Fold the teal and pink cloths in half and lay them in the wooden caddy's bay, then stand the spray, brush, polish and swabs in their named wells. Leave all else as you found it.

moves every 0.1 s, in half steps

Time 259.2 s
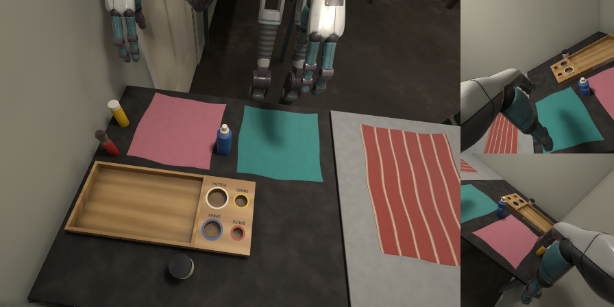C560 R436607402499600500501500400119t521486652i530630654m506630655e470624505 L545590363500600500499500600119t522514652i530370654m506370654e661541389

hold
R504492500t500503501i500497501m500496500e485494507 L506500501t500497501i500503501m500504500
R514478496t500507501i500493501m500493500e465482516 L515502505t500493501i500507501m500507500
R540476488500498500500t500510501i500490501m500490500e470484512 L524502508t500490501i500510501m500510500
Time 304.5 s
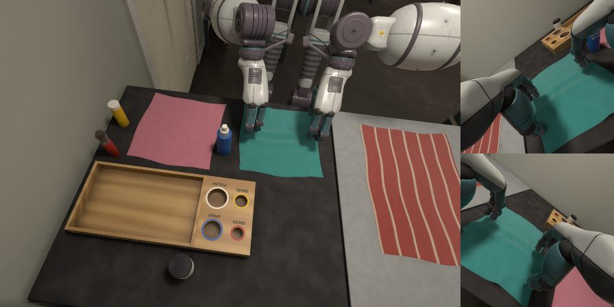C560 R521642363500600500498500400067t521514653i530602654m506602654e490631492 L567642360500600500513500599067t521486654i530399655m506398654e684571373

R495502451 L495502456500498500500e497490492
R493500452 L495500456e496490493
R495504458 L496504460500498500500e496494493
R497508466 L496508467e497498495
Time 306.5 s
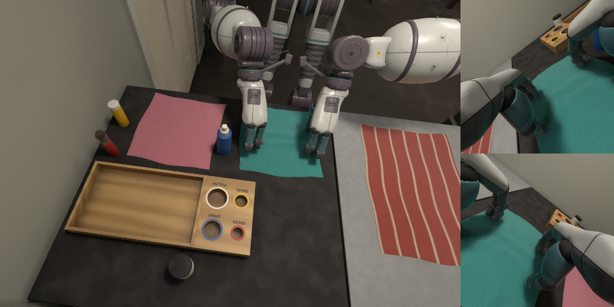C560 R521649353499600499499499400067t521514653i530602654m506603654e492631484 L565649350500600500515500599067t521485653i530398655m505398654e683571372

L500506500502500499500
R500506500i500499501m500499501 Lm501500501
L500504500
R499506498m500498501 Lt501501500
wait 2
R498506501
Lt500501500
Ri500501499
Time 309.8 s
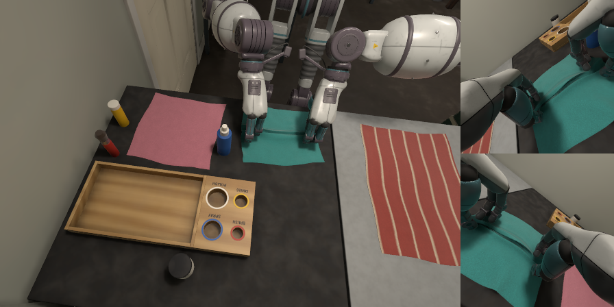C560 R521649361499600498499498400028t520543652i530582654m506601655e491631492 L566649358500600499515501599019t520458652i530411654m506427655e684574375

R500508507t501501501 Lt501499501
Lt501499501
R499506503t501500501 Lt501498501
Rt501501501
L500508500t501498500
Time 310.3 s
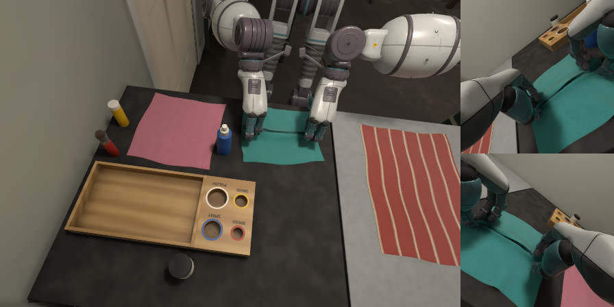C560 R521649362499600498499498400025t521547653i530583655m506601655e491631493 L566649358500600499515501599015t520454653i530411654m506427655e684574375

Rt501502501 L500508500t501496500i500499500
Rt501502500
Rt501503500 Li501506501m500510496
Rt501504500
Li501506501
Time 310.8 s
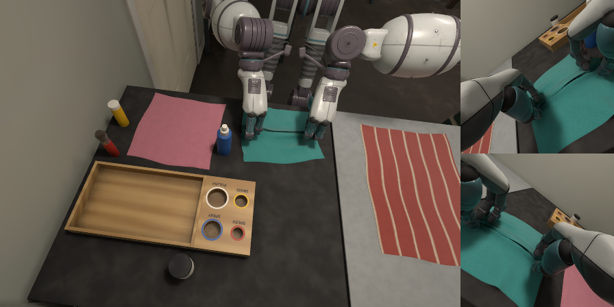C560 R521649362499600498499498400023t521548654i530583655m506601655e491631493 L566649359500600499515501599008t520453654i530414656m506435651e684574375

Rt501505500 Li500508500
Rt501507499 Li500509499
Rt501508497i500496499m500498499 Li500510499
Rt502518493i500490498m500494499 Li500511498
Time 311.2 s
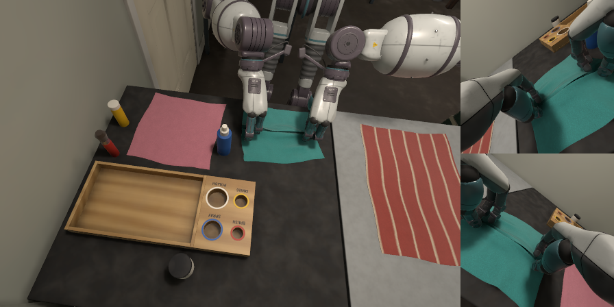C560 R521649362499600498499498400018t521552653i530581654m506600654e491631493 L566648358500600498515502599004t521451653i530417656m506437651e684575375

Rt504527488i500485495m500491498 Li500511498
Rt503523490i500486496m500492499 Li500513497
Rm500495499 Li500514496
Ri499487496 Li499513496
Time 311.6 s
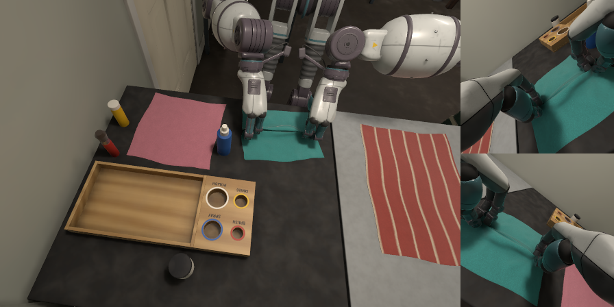C560 R521649362499600498499498400002t521562650i530579654m506591653e491631493 L566649358500600498515502599000t521449653i531430654m506437651e684575375

Rt503517493i499486496m500498500 Li499511497
Ri499485496
Ri500493500m499493501 Li499507498
Rm499493502
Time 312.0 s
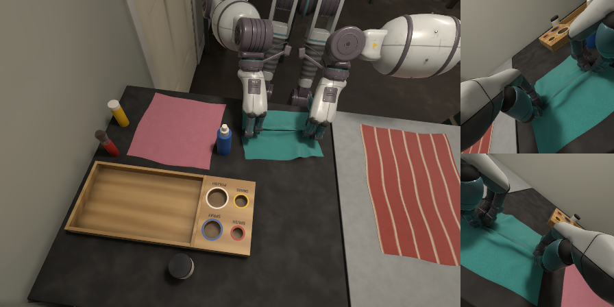C560 R521649362499600497499497400000t521563650i530579655m505587654e491631493 L566649358500600499515501599000t521451653i530432654m506437651e684575375

Rm500493502
Ri500491499m500492500 Li500506498
Rm501491499
Ri499489498m501490499
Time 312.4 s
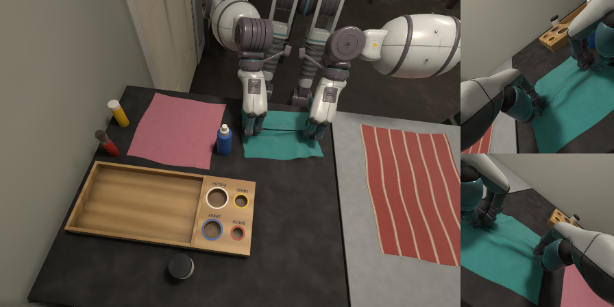C560 R521649362499600497499497400000t520564650i531579656m505582655e491631493 L566649358500600499515501599000t521451653i530432654m506437651e684575375

Ri499488497m501490498
Rm500489497
Rt504516492i499487496
Rm501489497
Rm501489496
hold
Rm501489496
Rt502497501i499490497m501495498 Lt501501500i500497501m500497504
Rt503507497i499484495m501492497 Lm500498504
Rt504516492i499478492m500489495 L501506502m500500503
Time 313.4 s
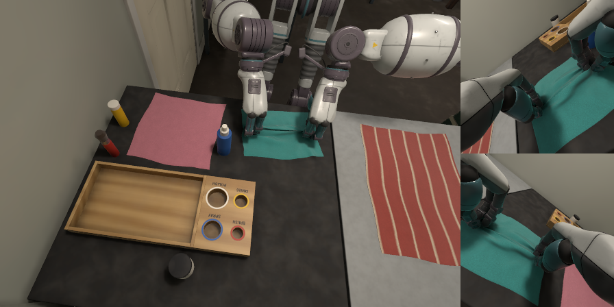C560 R521649361499600497499497400000t520562650i530578656m506578655e491631493 L566649358500600499515501599000t521451653i530431654m506437653e684575375

Lm500501502
Lm500502501
Lt500496499i500502500m500499501
Lt502486495i499509497m500501499
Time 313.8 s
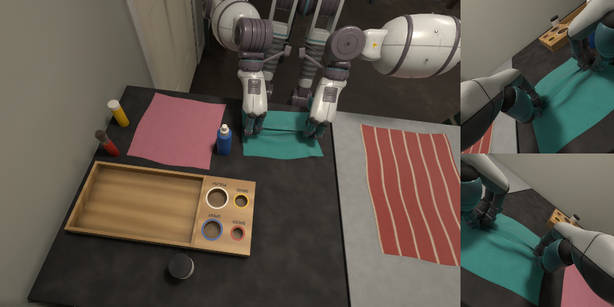C560 R521649361499600497499497400000t520562650i531577656m505577654e491631493 L566649358500600498515501599000t521451653i530431654m506438653e684575375

Lt503476491i499515494m500504497
L501506502t503475490i499516493m500506497
hold
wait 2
R499490503 L501490502t504477490i500517493
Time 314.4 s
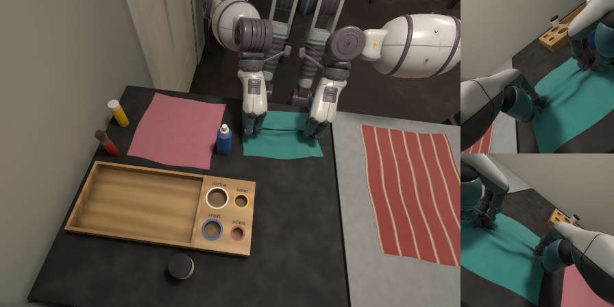C560 R521649361499600497499497400000t520562650i531577655m505577654e491631493 L566649358500600499515501599000t521448652i530430654m506440652e684575375

R499472503 L501472502
R497452499m501491497 L502452499t504477490
R497444499 L502444499e506474487
R496448500 L504448500
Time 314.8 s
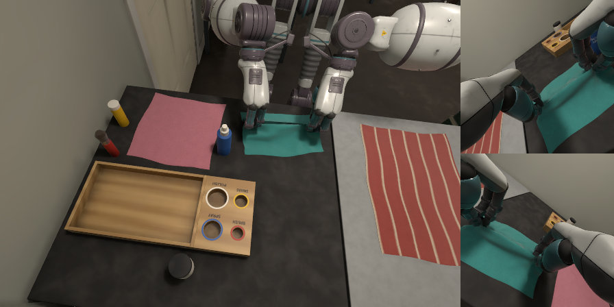C560 R521641362499600497499497400000t521562650i531576655m505576654e490631490 L566640358500600499515501599000t522446652i532430655m506441652e685572374

R496460500 L506460501
R496478500 L503478501
L503492501
hold
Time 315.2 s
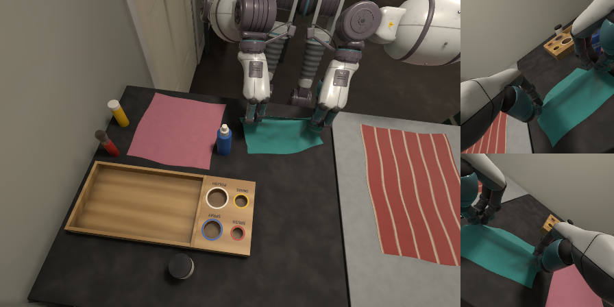C560 R520635362499600498499498400000t521562650i531576655m505575654e489631487 L567634358500600499515501599000t522445651i532430655m506441652e686569372

hold
hold
hold
R497500499 L503502501
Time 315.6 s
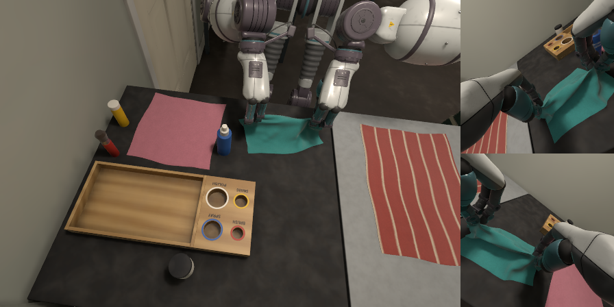C560 R520635362499600498499498400000t521562650i531576655m505575654e489631487 L567634358500600499515501599000t522445651i532430655m506441652e686569373

R496500500 L504502500
R494500502 L504502500
R496502500 L504500500
R496502500 L506500501
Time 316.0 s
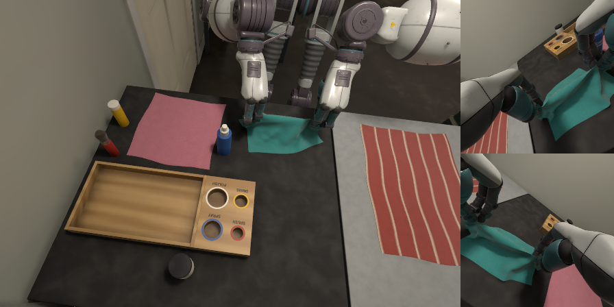C560 R519635362499600498499498400000t521562650i531576655m505575654e489631487 L568634358500600499515501599000t522445651i532430655m506441652e687569373

R496502500 L506502501
R494500502 L506502501
R493500500 L504502500
L506500498
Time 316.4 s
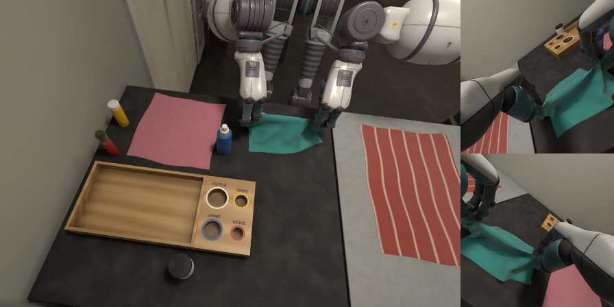C560 R518635362499600498499498400000t521562650i531576655m505575654e488630487 L569634358500600499515501599000t522445651i532430655m506441652e688568374

R500500500 L500500500
hold
hold
hold
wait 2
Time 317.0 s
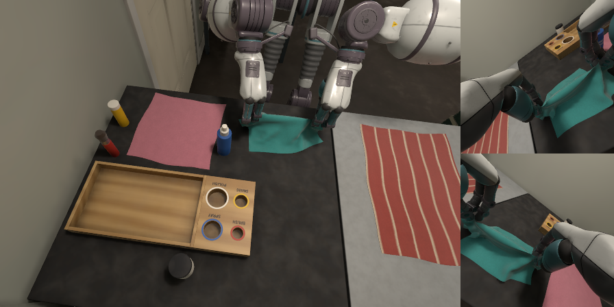C560 R518635362499600498499498400000t521562650i531576655m505575654e488630487 L569634358500600499515501599000t522445651i532430655m506441652e688569374

R503510515 L500510512
R505518530 L500520522
R506528539 L500532529
R505534537 L497536525
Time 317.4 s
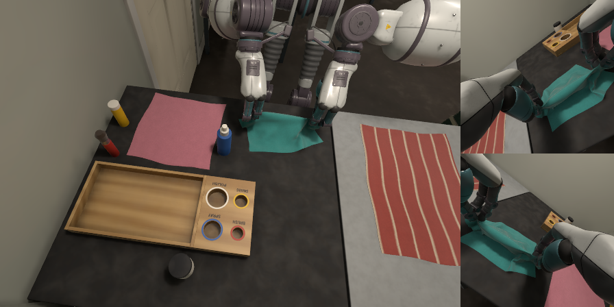C560 R519639367499600498499498400000t521562650i531576655m505575654e488630493 L568639362500600499515501599000t522445651i532430655m506441652e687571375

R505540530 L499540520
R502538522 L499534513e494514506
R502524511 L500520507
R500510504
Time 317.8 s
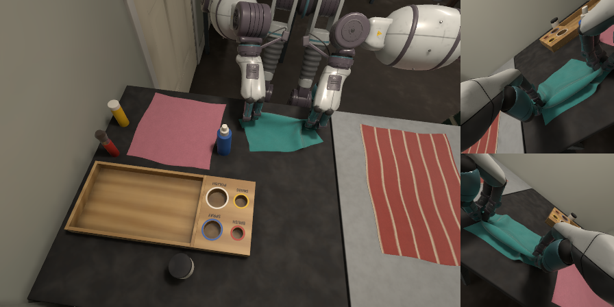C560 R520645371499600498499498400000t521562650i531576655m505575654e489629502 L568644365500600499515501599000t522445651i532430655m506441652e686575376

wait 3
Rt503515493i498481493m501494497 Lt503481492i497516494m501502499
R500498500t502502498i498489496m501498499 L500498500t501493497i498507497m500494501
R500494500t501483502i499500498m501504500 L500496500t500512501i499495499m499485502
R500492500t502478503i499505500m500506501 L500492500t501517502i500489500m500480503
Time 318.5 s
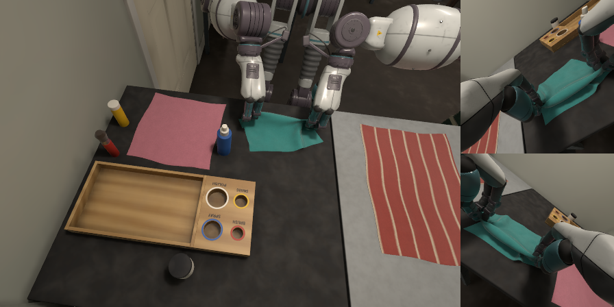C560 R520644371499600498499498400000t520558650i530575654m506575654e489629501 L568644365500600499515501599000t521446651i530429654m506436652e686575376

R500490500t502474503i500507500m500507501 L500488500t500522502i500488500m500485502
R500486500t500484502 L499484498t500513501i500492501m500491501
R500476496t499493500i500502500m500501500 L498474494t500505500i500498500
R500470488t499499500 L497464485502500499500m500498500
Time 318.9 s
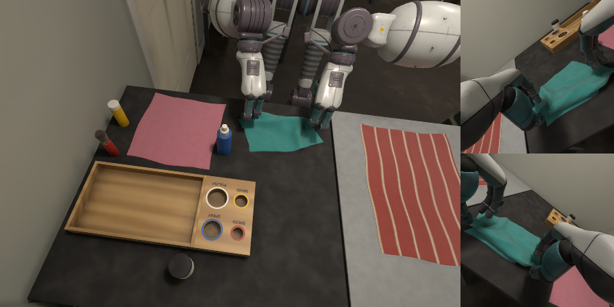C560 R520642371499600498499498400027t522534653i530581654m506582655e489629500 L568641365500600499515501599027t521466653i530418655m506420655e686574376

R500470471t500501500 L495474463511504498500e500466478
R504476455502500499500 L493492441521506496500
R505490442 L493506433524506497500
R508504435 L493510445522506498500
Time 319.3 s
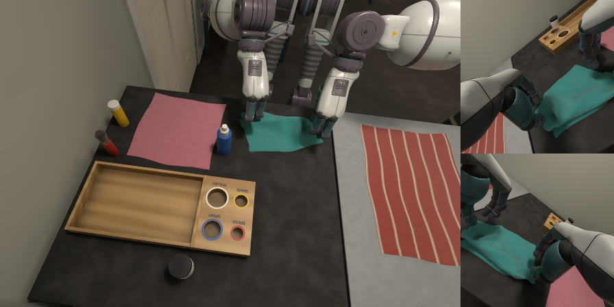C560 R521636363499600499499499400026t521535653i530582655m506581655e489631489 L567638355503599510518490598027t522466653i530418654m506419654e686567372

R508510435502498499500 L497506469
R508508438502498499500
R506508446
R505506459
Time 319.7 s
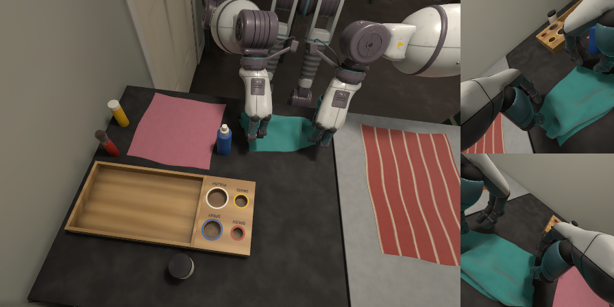C560 R522638352500600500500500400026t521535653i530582655m506581655e492631476 L566639351504599515520484597027t522466653i530418654m506419655e685566371

R502504477
hold
hold
hold
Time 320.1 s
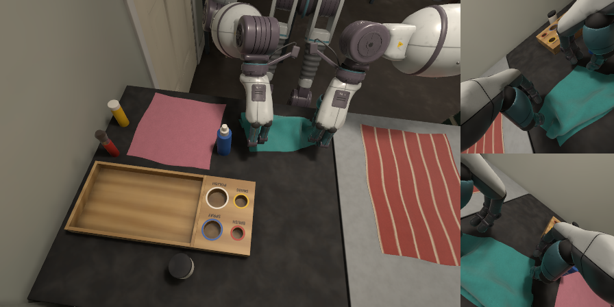C560 R522639347500600500500500400026t521535653i530582655m506581655e492631473 L566639351503599515520485597027t522466653i530418654m506419655e686566371

hold
R507514496500496500500t500502500i500498500m500498500 L495514503500504500500t500499500i500501500m500502500
R512528492500492500500t500505500i500494500m500495500 L492530505500508500500t500495500i500505500m500505500e493506500
R510536494t500505500m500495500 L494538506t500492500i500508500m500505500
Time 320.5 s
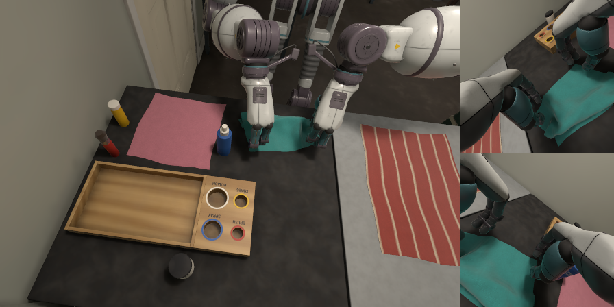C560 R524642347500600500503500400022t522537653i530579655m506579655e492631474 L566641352504599515522484596024t522464653i530420654m506421655e685567371

R502534496t500505500i500494500m500495500 L498532501i500505500m500505500
R502528499t500505500i500494500m500495500 L498528501i500505500m500505500
R500522500t500505500m500495500 L498522501t500497500i500504500m500505500
R500514500t500504499i500497499m500498499 L500514500t500498499i500502499m500501499
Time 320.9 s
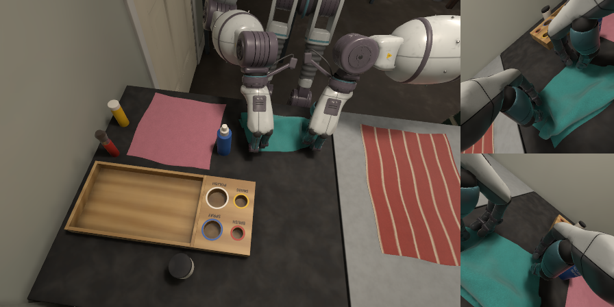C560 R524647346500600500504500400011t522542653i530573655m506574655e492631475 L565647352504599515523484596011t522458653i530426655m506426655e684569372

R500512500t501510497i500493498m500496499 L500510500t501489497i499507498m500503499
Rt500501500i501500500m500499500 L500506500t499499500i500501500m500501500
Rt499498501i500502501 Lt500497499i500502499m500502499
Lt501491497i500507498m500504499
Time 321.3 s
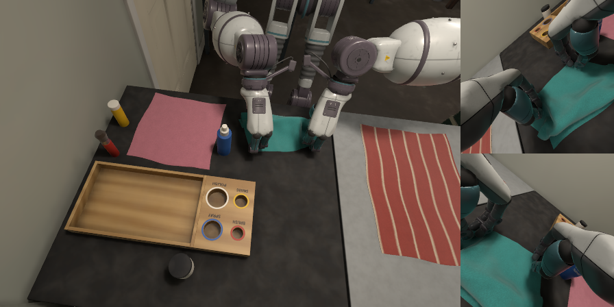C560 R524649346500600500504500400001t522548652i530569654m506570654e493631476 L565649352504599515523485596002t522452652i530431653m506429654e684570372

Rm500501500 Lt500503501i500497501m500499501
Lt500498500i500501500m500501500
Lt499506502i500495502m500498501
R500502500 L500502500m500498501
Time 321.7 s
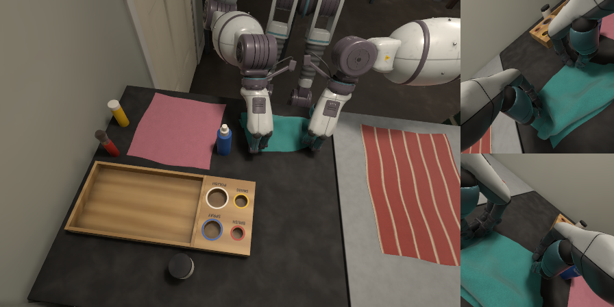C560 R524649346500600500504500400005t521545653i530571655m506571654e493631476 L565649352504599515523485596000t522451652i530432653m506431654e684570372

R500504500 L500504500
R500506500 Li500495502m500498501
L501504497m500498501
Li500494502
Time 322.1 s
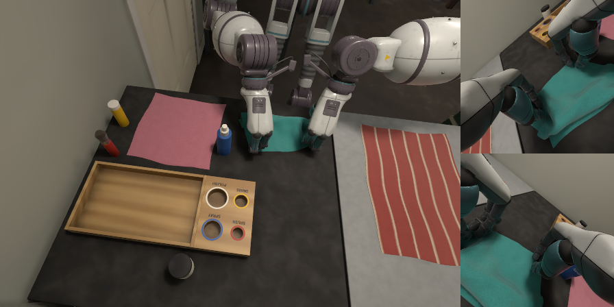C560 R524649346500600500504500400005t521545653i530571655m506571654e493631476 L565649353504599515523485596004t521455653i530432654m506430654e684570372

R496504493t500499500 L498504489m500498501
R493504485 L495504477i501493502m500497501
R491504479 L494504468i501492502
R490504478 L494506466i501491502
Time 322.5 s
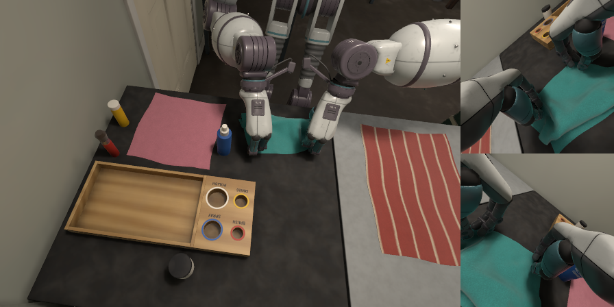C560 R523649344500600500504500400007t522543654i530570654m506571654e492631474 L564649349504599515523485596005t521455653i530431654m506429654e683570371

R489504476500502500500 L494506466500498500500
R490504478i501502500 L493506467i500491502
R490504478t499503499 L493506467497498499500i500491503m500497502
R490504478i500503500 L494506466i500490503
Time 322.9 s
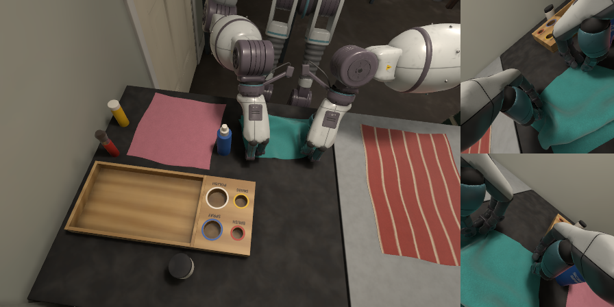C560 R521649340500600500503500400007t522543653i530571654m506571654e492631471 L563649343503599514522485596005t521455653i530431654m506430654e681570370

R489502476 L494508466
R490502478500502500500i500503501 L494508466i500489503
R490504478t500504499i500499500m500499500 L494506466498498501500m499495502
R492504477t501507498i500496499m500498499 L494506466i500488503
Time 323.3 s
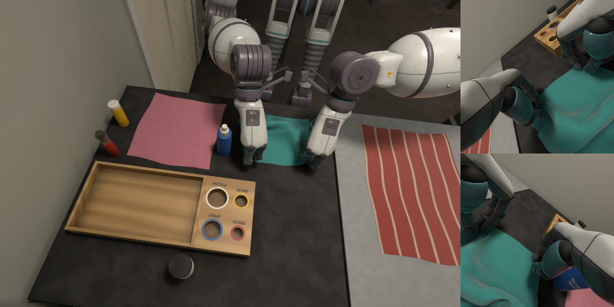C560 R520649336500600501502501400004t521546653i530570654m506570654e492630467 L561648337503599514522486597005t521455653i530430654m506429654e680570369

R490502478t501510497i499495498m500498499 L494508466i501488503
R490502478i500497499 L493508467
R490502478500502500500t500503499i500499500 L494508466497498499500i501488503
R491504479 L494506466m500495502
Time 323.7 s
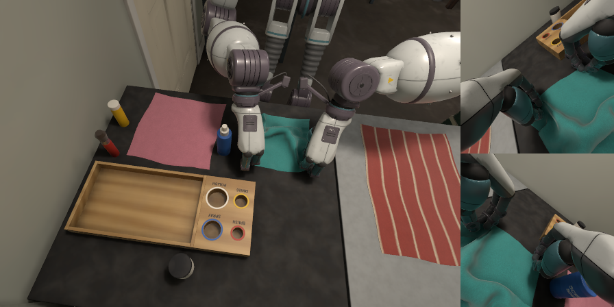C560 R518649332500600501501501400000t522552651i530567653m506568653e492630464 L560648331503599513521487597006t521455653i530430654m505429654e678570368

R491504479t500501500i500499500 L494506466
R491504479t500501500i500501500m500501501 L494508466
R490504478t500500501 L493508467
R491506479500502500500t500499501i500501501 L494508468499498498500m500497501
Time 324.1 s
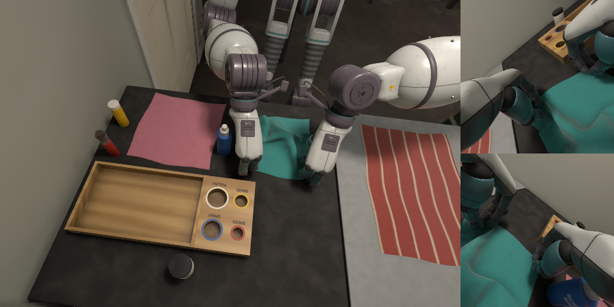C560 R516649328500600501501501400000t522549652i530568653m506568653e492629460 L558648325502599513521487597008t521455653i530427655m506427655e675570367

R493506485t500499500i500501501m500501501 L497508476m500498501
Rt499501500 Li500491502
R497508495
Rt498501500i500502501 Lm500499501
Li500492503
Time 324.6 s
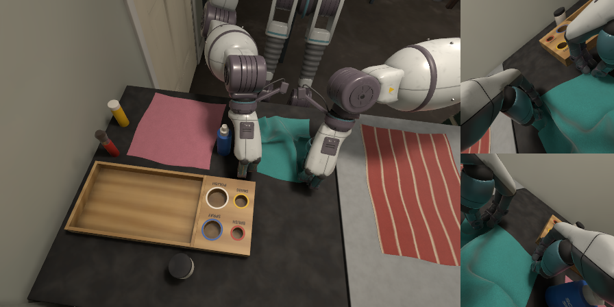C560 R516649327500600501500501400002t523546653i530568654m506569654e492629459 L558648323503599512520487597008t521455653i530428655m506428655e674570366

R496496498 L501494494
R497480499 L501478497
R501460509 L501458509498500501500i500494501m500500499
R503450524t500498500i500502500m500502500 L502442529i500504498m500502499e517478496
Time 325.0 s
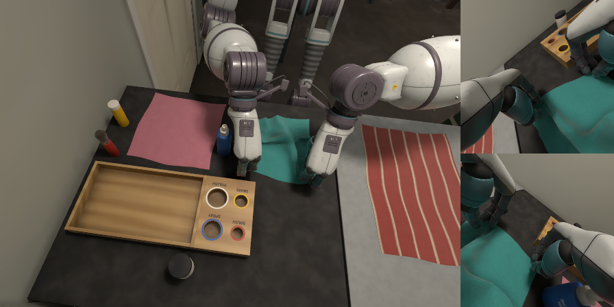C560 R515645327500600500500500400002t521547653i530569654m506569654e491629458 L558644323502599512520488597012t521455653i530420657m506427656e675568366

R504458547 L507456559496498500500i500508497e519486504
R505474563500502500500 L509480580493498500500i500507498e519504514
R506488572 L509500592494498502500i500504499e517518520
R506498577500502500500 L509504592496498500500e515522519
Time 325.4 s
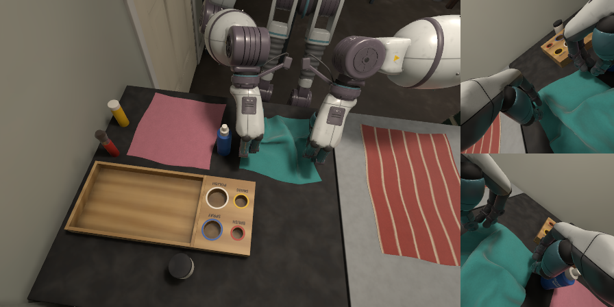C560 R516639337500600500499500400005t521545653i530571654m506571654e490630466 L559638335501600508519492598007t521455653i530428655m506429655e680568368

R506500579 L510504589496498500500e510524520
R506500579500502500500 L508500590493498500500e506524520
R505506578 L509502592493498500500e503526519
R506512572 L509504592496498500500e501528521
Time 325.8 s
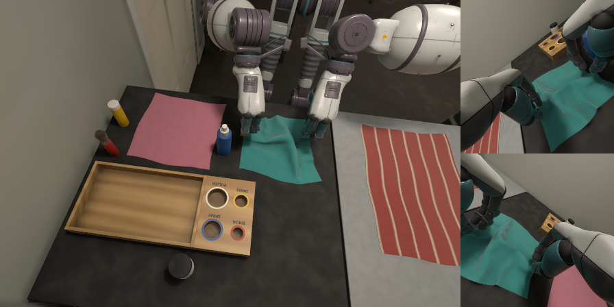C560 R518639355500600499498499400005t521545653i530571654m506571654e489631482 L562638356500600502518498598007t521456653i530429655m506429655e682573372

R504528562503502501500 L506522577496498500500e499532520
R504540547 L505542559
R502546529 L503554534499500498500
R502542511500500500500 L501548513
